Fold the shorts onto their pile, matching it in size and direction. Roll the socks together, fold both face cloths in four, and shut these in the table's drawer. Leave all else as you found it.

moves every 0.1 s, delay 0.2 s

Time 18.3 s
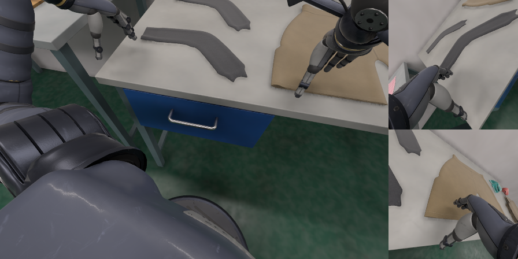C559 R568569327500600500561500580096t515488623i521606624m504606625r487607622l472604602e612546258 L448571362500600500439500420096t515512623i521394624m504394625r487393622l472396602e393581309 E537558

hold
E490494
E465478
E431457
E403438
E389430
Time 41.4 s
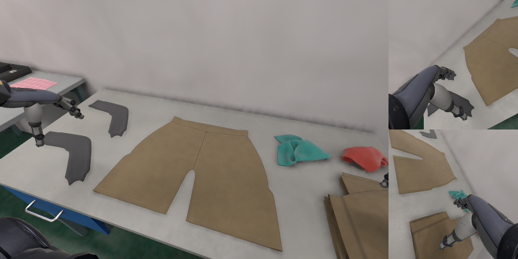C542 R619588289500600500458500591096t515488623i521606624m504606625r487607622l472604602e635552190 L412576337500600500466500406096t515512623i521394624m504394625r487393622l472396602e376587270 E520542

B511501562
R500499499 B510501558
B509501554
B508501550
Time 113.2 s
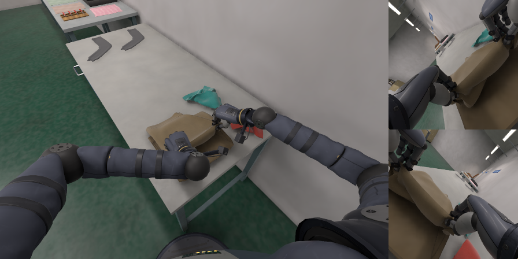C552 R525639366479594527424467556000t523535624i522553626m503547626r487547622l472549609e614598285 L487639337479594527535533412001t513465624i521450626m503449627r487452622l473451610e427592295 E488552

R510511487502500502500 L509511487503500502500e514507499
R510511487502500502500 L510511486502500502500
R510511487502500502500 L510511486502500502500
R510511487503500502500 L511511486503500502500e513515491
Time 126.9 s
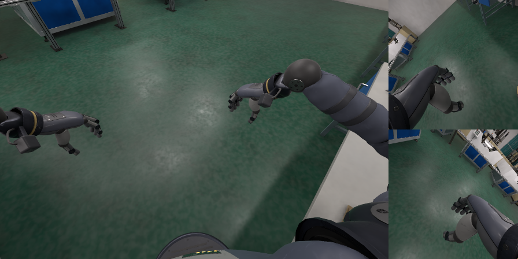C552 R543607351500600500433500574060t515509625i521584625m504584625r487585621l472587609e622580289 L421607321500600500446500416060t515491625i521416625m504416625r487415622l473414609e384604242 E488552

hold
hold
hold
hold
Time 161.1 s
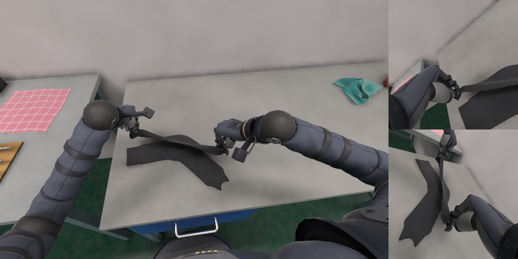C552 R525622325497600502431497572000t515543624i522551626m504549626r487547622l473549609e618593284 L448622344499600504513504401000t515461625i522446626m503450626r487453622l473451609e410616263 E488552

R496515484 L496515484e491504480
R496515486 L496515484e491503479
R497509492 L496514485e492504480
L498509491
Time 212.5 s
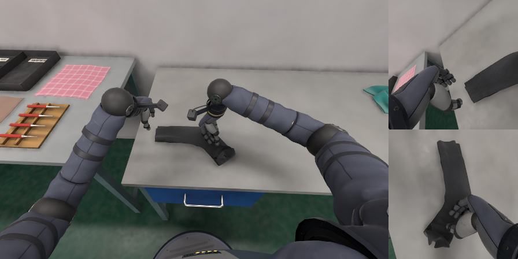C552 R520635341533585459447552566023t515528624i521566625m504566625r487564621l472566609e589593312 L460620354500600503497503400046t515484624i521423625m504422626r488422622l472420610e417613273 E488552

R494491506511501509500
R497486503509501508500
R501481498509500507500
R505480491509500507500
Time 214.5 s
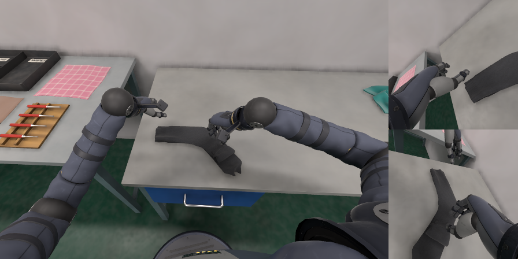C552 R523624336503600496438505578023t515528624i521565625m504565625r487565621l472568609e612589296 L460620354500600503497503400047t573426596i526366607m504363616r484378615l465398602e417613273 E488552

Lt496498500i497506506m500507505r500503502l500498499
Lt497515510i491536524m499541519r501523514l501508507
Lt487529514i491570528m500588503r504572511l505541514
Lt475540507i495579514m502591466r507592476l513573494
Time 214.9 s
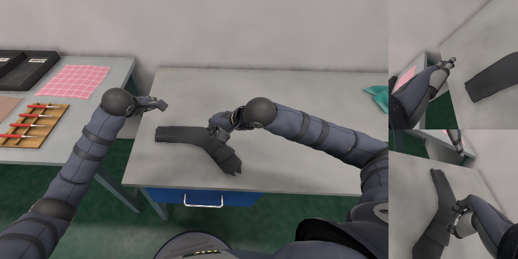C552 R523624336503600496438505578023t515528624i521565625m504565625r487565621l472568609e612589296 L460620354500600503497503400025t560400577i524364605m504357611r483363605l461382590e417613273 E488552

Lt468542496i499552502m503557451r506569450l514567466
Lt477529493m502518465r503526455l504535458
Lt487514494i500505499l504508474
Lt495505496m500501496r500500494l503500491
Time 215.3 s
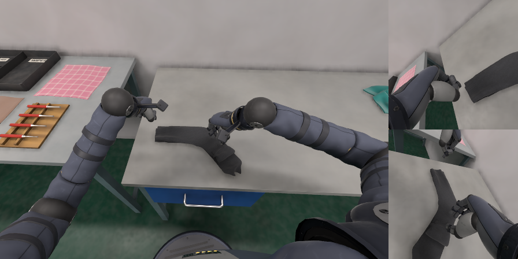C552 R523624336503600496438505578023t515528624i521565625m504565625r487565621l472568609e612589296 L460620354500600503497503400000t536439587i517443627m505454587r489457587l472454587e417613273 E488552

L500500499501501500500t497502498i500503499l502500497
R503501497 L502500497502503500500t498502499i501505499
R506501493 L505500493504506499500
R509502489 L509501488506509498500
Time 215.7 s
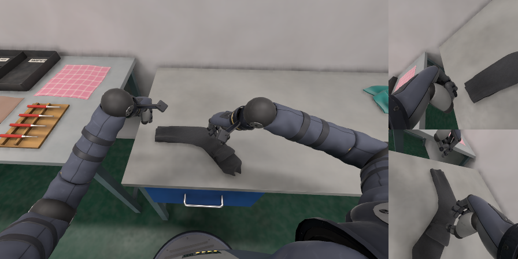C552 R523624336503600496438505578023t515528624i521565625m504565625r487565621l472568609e612589296 L460620354500600504496504400000t522455581i517449626m506457574r490460566l477462560e416613273 E488552

R511502486499500500500 L511501485508511498500
R511503486 L512502484509513498500
R511503487 L513502483509513497500
R511504488500500499500 L513502483509513497500
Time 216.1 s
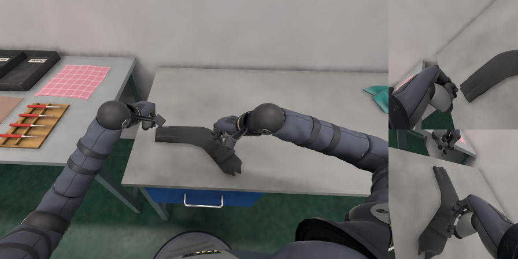C552 R527625331503600496438505578023t515528624i521565625m504565625r487565621l472568609e617587292 L464621349504599514482514403000t521456580i518453624m506457574r490460566l478462560e413616267 E488552

R509504489499499499500 L513502482509513497500
R508504490 L513502482509513497500
R507504491 L514502482508512497500
R507504492 L514503481508511496500
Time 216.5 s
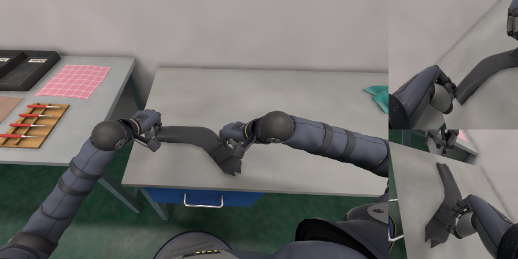C552 R532626326504600495437506578023t515528624i521565625m504565625r487565621l472568609e622584287 L470621342512596526463529411000t521456580i518453624m506457574r490460566l478462560e409619257 E488552

R506505492501500501500 L515503480507510495500
R506505493502501501500 L515503479506509495500
R506505493502500501500 L516503479506509494500
R505505493502500502500 L515504480506509494500
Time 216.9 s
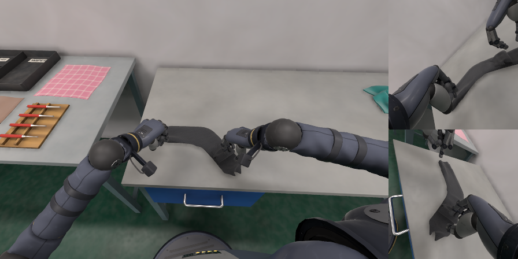C552 R534628323503600496437505578023t515528624i521565625m504565625r487565621l472568609e626580283 L478622333522591534452541423000t521456580i518453624m506457574r490460566l478462560e405621247 E488552

R505506494 L515504480506508495500
R505506495501500501500 L515504479506508495500
R504506495502500501500 L516503479506508495500
R503506495502500501500 L515503480506508495500
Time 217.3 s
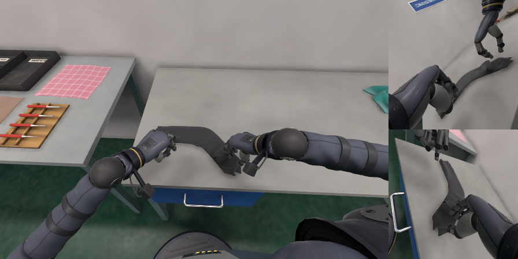C552 R537631320501600498438502578023t515528624i521565625m504565625r487565621l472568609e629577279 L484623326533586539447551432000t521456580i518453624m506457574r490460566l478462560e402621238 E488552

R502506496502500502500 L515504480505508495500
R502506497 L515505480505508495500
R502506498501500501500 L515504481505508495500
R501504499501500501500 L511503485504506497500
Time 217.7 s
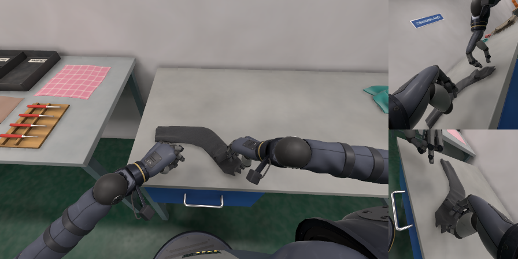C552 R538634318499600501438498578023t515528624i521565625m504565625r487565621l472568609e631574276 L492625315545579541443561446000t521456580i518453624m506457574r490460566l478462560e399621231 E488552

R501503500 L508502490503504498500
R500501500 L504501495
L501501498
hold
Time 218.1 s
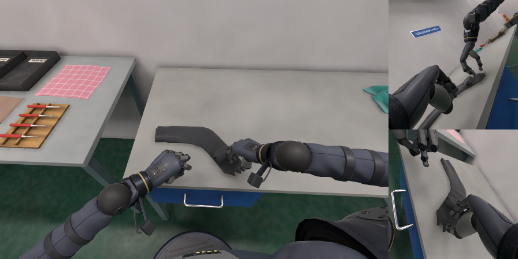C552 R538635318498600502438497578023t515528624i521565625m504565625r487565621l472568609e631574275 L497626310552575542442567454000t521456580i518453624m506457574r490460566l478462560e397619229 E488552

R500500500
R500502500
R500509499501500500500
R500515498
R501511498
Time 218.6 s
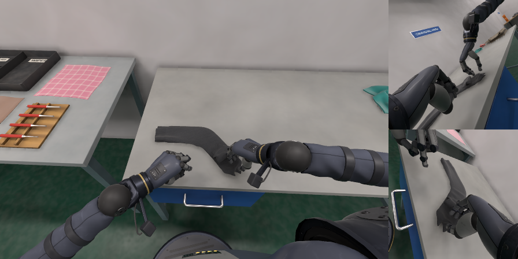C552 R538636318498600502438497578023t515528624i521565625m504565625r487565621l472568609e631574274 L497626309552574542442567454000t521456580i518453624m506457574r490460566l478462560e397619229 E488552

hold
R500500500
hold
hold
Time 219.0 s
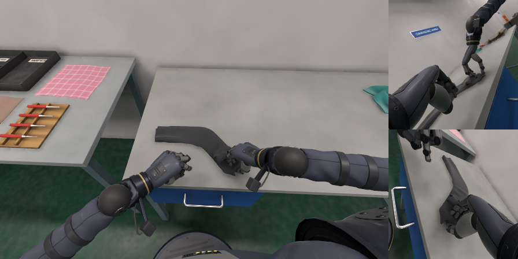C552 R539640317498600503438496578023t515528624i521565625m504565625r487565621l472568609e631576274 L497626309552574542442567454000t521456580i518453624m506457574r490460566l478462560e397619229 E488552

R500501500
R500503500
R500504500
R500504500
R500504500
hold
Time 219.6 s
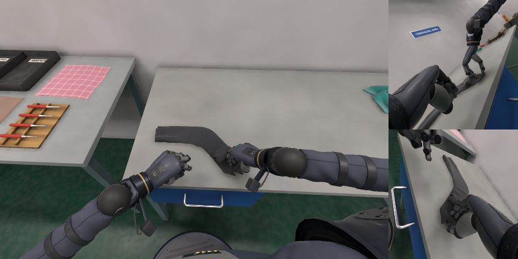C552 R538641317498600503438496578022t515528624i521565625m504565625r487565621l472568609e631576274 L497626309552574542442567454000t521456580i518453624m506457574r490460566l478462560e397619229 E488552

hold
Rt502501500
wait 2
Rt501504500i500496500m500495500r500496500l500495500
R500503502
R499503503i500496500m500495500r500495500l500494500
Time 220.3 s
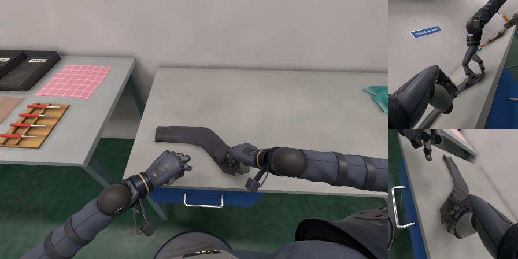C552 R538641317498600503437496578022t514528624i521565625m504565625r487565621l472568609e631577274 L497626309552574542442567454000t521456580i518453624m506457574r490460566l478462560e397619229 E488552

R499504503t500503500i500495500m500495500r500495500l500494500
R499504502i500496500m500495500r500495500l500494500
R499503502t500503500i500496500m500495500r500495500l501494500
R499503502t500503500i500495500m500495500r500495500l501494500
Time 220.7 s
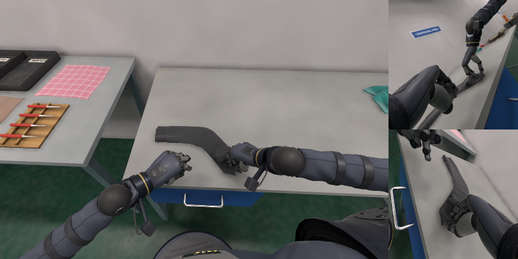C552 R538641318498600503437496578011t515533624i521559625m504558625r487559621l472560609e630577274 L497626309552574542442567454000t521456580i518453624m506457574r490460566l478462560e397619229 E488552

R499504502t500503500m500495500r500495500l500494500
R500504502t500504500i500495500m500495500r500495500l500494500
R500504501i500495500m500495500r500495500
Rt501505500i500495499m500495500r500495500
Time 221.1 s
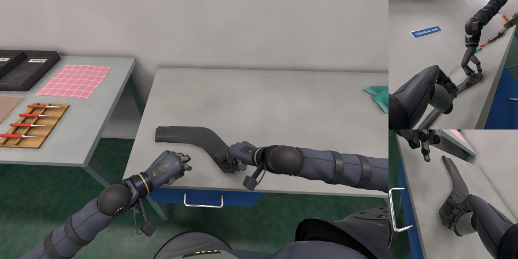C552 R537641319498600504437496578003t515535624i521554625m504553625r487553622l472553610e630579275 L497626309552574542442567454000t521456580i518453624m506457574r490460566l478462560e397619229 E488552

Rt501502500i500495499m500498500
R501504500t501508498m500498499
Rt501513496i499493498m500496498
R501503500t502514496i499493497
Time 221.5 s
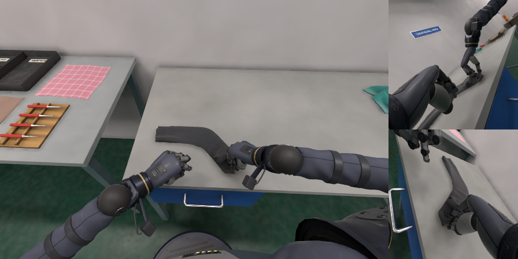C552 R537641319498600504437496578001t514534625i521551626m504550626r487547622l472549609e630579275 L497626309552574542442567454000t521456580i518453624m506457574r490460566l478462560e397619229 E488552

hold
Rm501495498
Rt502515496i499494498
hold
R501502500t502519494i499492497m501494497 L500500501
R501500502498500498500t502522493i499490496m501493497 L501501502
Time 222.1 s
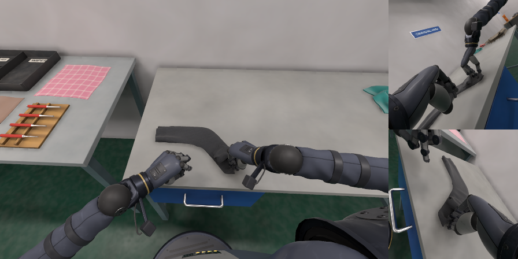C552 R537641319498600503438496578000t514534625i521549625m504550626r487547622l472549609e629579275 L497626309552574542442567454000t521456580i518453624m506457574r490460566l478462560e397619229 E488552

R500496504495501497500i499489496 L503501503
R498491505493501496500t502522492 L504501503
R497488506493500494500m500492496 L505501504500500499500
R497487508492500494500m500491496 L506501504
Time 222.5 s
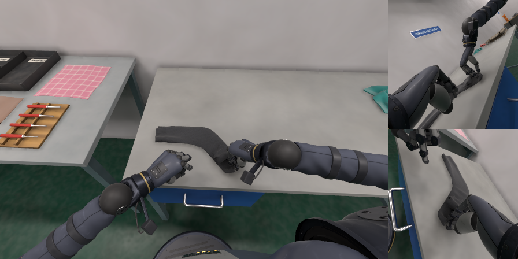C552 R537639320501600498438502579000t515535625i521550626m504551627r487547622l472549609e629580276 L498626310552574542442567454000t521456580i518453624m506457574r490460566l478462560e398619229 E488552

R496488509492500494500 L506501504
R494489509493500494500t502523492i498489496 L505502504
R493491510493500494500 L505501504
R492494511493500494500 L505500504
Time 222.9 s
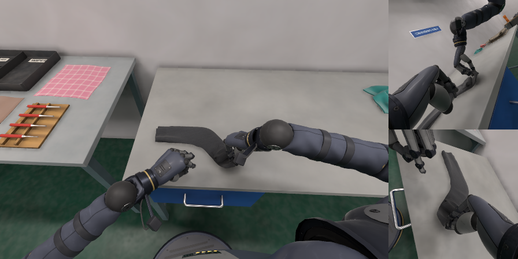C552 R536635323509599488439515578000t514535625i522549625m503550627r487547622l472549609e624583284 L500627312553574542442567454000t521456580i518453624m506457574r490460566l478462560e400621231 E488552

R491497512492499494500t503523492i499488495 L505501504
R490499512491500493500 L505501504
R490500513492500493500 L505501503
R490501513492500493500 L505501503
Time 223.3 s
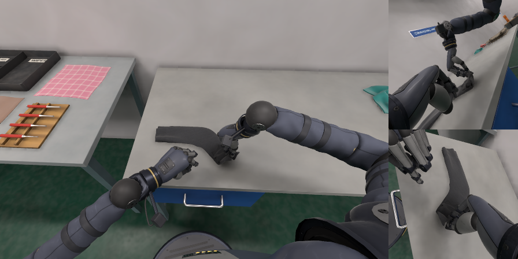C552 R532632328519595475441531574000t514535625i521550626m503550627r487547622l472549609e615588294 L503627314553574542442567454000t521456580i518453624m506457574r490460566l478462560e402622233 E488552

R491502512492500493500 L505501503
R491502512492500493500 L505500503
R490503512492500493500 L504500503
R490505512492500494500 L505501504
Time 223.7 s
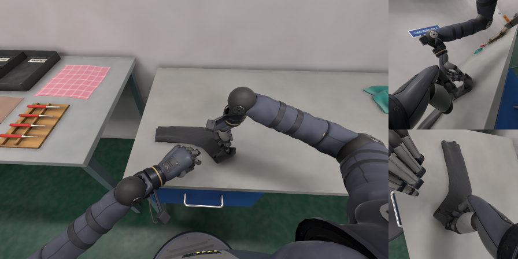C552 R529632332528589465445545570000t514535625i521550626m503550627r487547622l472549609e603592304 L505627315553574542442567454000t521456580i518453624m506457574r490460566l478462560e405624235 E488552

R491507511492500494500 L505501504
R492509509492500494500 L505500503
R494510508494500495500 L504501503
R496508506496500496500 L503501502
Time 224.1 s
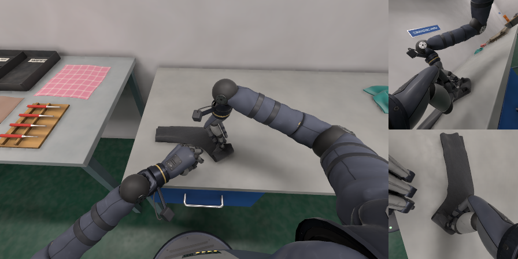C552 R525634337537579452451561562000t514535626i521550625m503550627r487547622l472549609e592593311 L507628317553574542442567454000t521456580i518453624m506457574r490460566l478462560e407625236 E488552

R497504504497500497500 L503500501
R498502501
hold
hold
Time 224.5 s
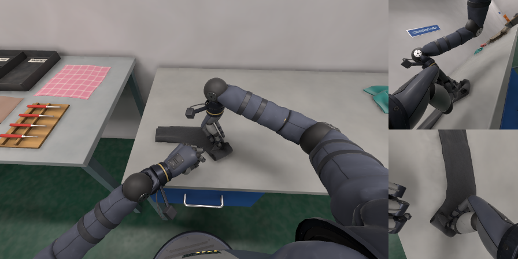C552 R523637339542574447454568558000t514535626i521550625m503549627r487547622l472549609e585593314 L509628318553574542442567454000t521456580i518453624m506457574r490460566l478462560e409625237 E488552

L502500502
L504500505
L506502507
L508503509
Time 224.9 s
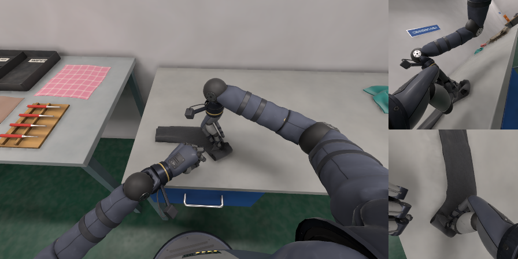C552 R523637339542574447454567558000t514535626i521550625m503549627r487547622l472549609e585593314 L509628318553574542442567454000t521456580i518453624m506457574r490460566l478462560e410626238 E488552

L509503510
L509505510
L509506510
L508506510500500501500
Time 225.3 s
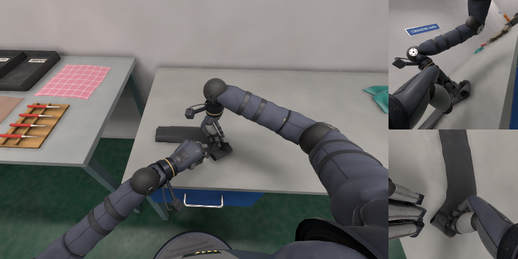C552 R523637339542574447454567558000t514535626i521550625m503549627r487547622l472549609e585593314 L513630322553574542442567454000t521456580i518453624m506457574r490460566l478462560e413626242 E488552

L508507509
L507509507
L505510505
L503511504
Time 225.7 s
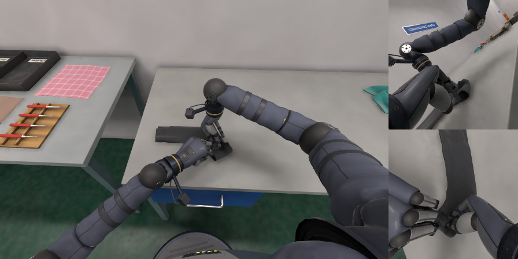C552 R523637339542574447454567558000t514535626i521550625m503549627r487547622l472549609e585593314 L516633327552575542442567454000t521456580i518453624m506457574r490460566l478462560e417627246 E488552

L501510503
L500507501
L500504500
hold
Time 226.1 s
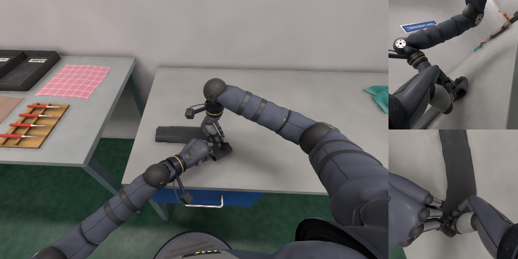C552 R523637339542574447454567558000t514535626i521550625m503549627r487547622l472549609e585593314 L518637328552574542442567454000t521456580i518453624m506457574r490460566l478462560e418627247 E488552

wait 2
R499499501t502520493i499491497m501494497r500502500l500502500
R497497502501499501500t502509496i500501499m501503498r500509501l499505500
R496495503502499502500t501497498i500512500m501511498r499515500l499515500
R496494504503500503500t501492499i500517501m501511498r500518501l500517500
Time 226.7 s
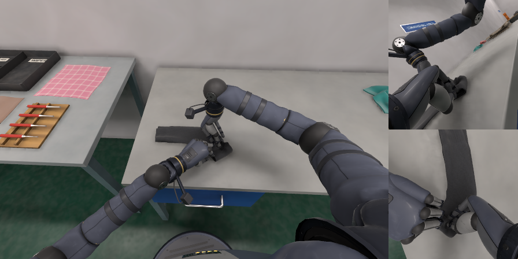C552 R523637339542574447454567558000t514535626i521550625m503549627r487547622l472549609e584593314 L518638328552575542442567454000t521456580i518453624m506457574r490460566l478462560e418627247 E488552

R496494505506500504500t500489500i500513498m500514500r500511500l501512500
R496495506508500506500t500493500i500509499m500508500r501506500l501507500
R496494506510500508500i500503500m500505501
R497492505512500510500t500501500
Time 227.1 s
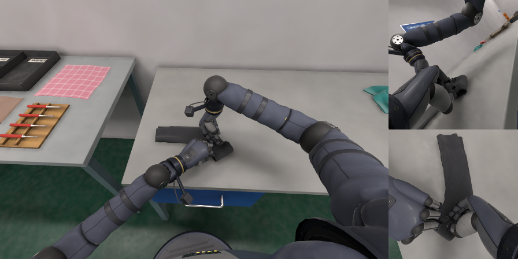C552 R521635341539579452451562561019t515529624i521564626m504562625r487566622l472566610e585593314 L518638328552574542442567454000t521456580i518453624m506457574r490460566l478462560e418627247 E488552

R500490502512501510500
R502488500511501509500
R501492499507500506500
hold
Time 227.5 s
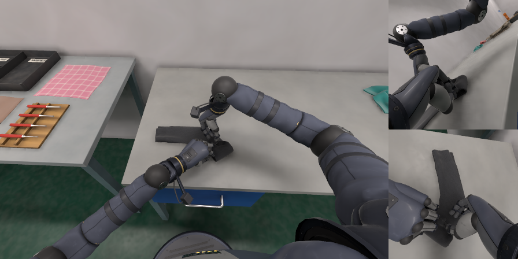C552 R519632344527590466444543571025t515527624i521567626m504567626r488567622l472569610e592593311 L518638328552574542442567454000t521456580i518453624m506457574r490460566l478462560e418627247 E488552

hold
hold
hold
R502498497503500502500t500491501i500508500m500508500r500508500l500508500
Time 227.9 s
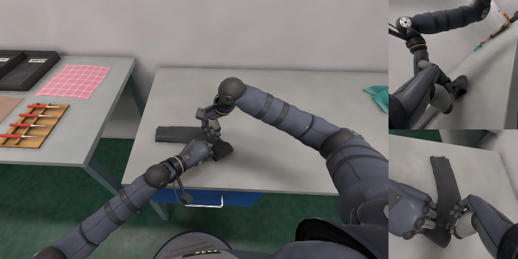C552 R519630344522594472442535573024t515528624i521567626m504567626r488567622l472569610e595593309 L518638328552575542442567454000t521456580i518453624m506457574r490460566l478462560e418627247 E488552

R505496494506500504500t500483501i500516500m500516500r500516500l500517500
R508495492508500507500t500483500i500516500m500516500r500516500l501513500
R509494490510500509500l501507499
R509496489512500509500l500503499
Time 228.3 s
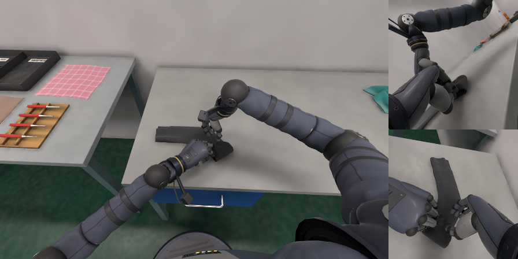C552 R520629343519595476441531575040t515520625i521575626m504575626r488575622l472578610e598593307 L518638328552574542442567454000t521456580i518453624m506457574r490460566l478462560e418627247 E488552

R508497489512500509500
R508499490511500509500
R508501491511500509500l500501500
R508504491511500509500
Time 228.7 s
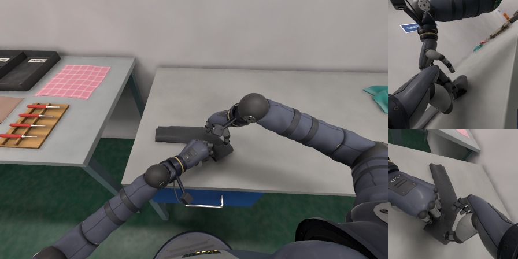C552 R524627339506600493438509578060t515509624i521584626m504584626r488585622l473586609e610592296 L518638328552574542442567454000t521456580i518453624m506457574r490460566l478462560e418627247 E488552

R507504491511500509500
R505504493509500508500e517489479
R503503495506500505500
R501502498503500502500
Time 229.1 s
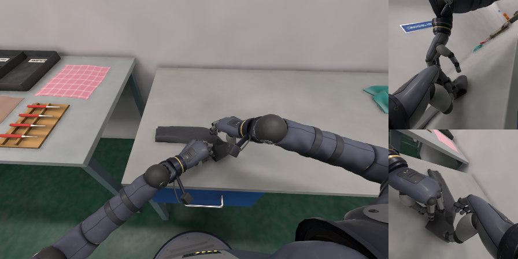C552 R526628336492599510438487578061t515509624i521584626m504585626r488585622l473587609e621588284 L518638328552574542442567454000t521456580i518453624m506457574r490460566l478462560e418627247 E488552

hold
hold
hold
R501503499
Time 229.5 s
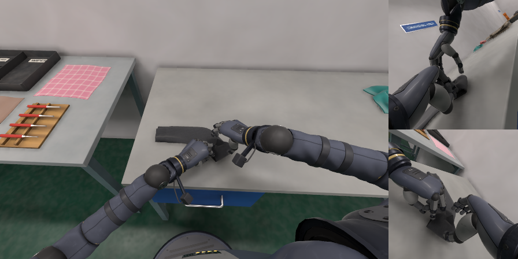C552 R527629335487598516439479576061t515509624i521584626m504585626r488585622l473587609e624586280 L518638328552575542442567454000t521456580i518453624m506457574r490460566l478462560e418627247 E488552

R501506499
R501509499499500500500
R501511498499500499500
R501512498499500499500
R501512498
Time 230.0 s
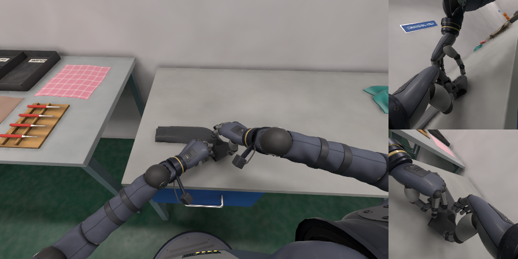C552 R527631335487598516439480577061t515509624i521584626m504585626r488585622l473587609e624587280 L518638328552575542442567454000t521456580i518453624m506457574r490460566l478462560e418627247 E488552

R501512498499500500500
R501511499499500499500
R501509499
R501506499
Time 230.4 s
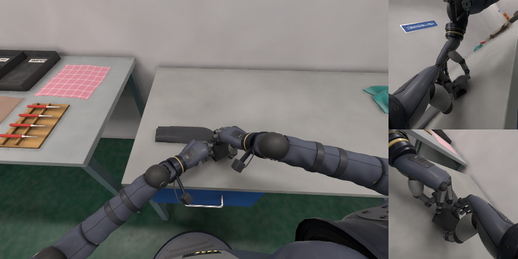C552 R528636334488598514439481577061t515509624i521584626m504585626r488585622l473587609e624588279 L518638328552575542442567454000t521456580i518453624m506457574r490460566l478462560e418627247 E488552

hold
R500501500
hold
hold
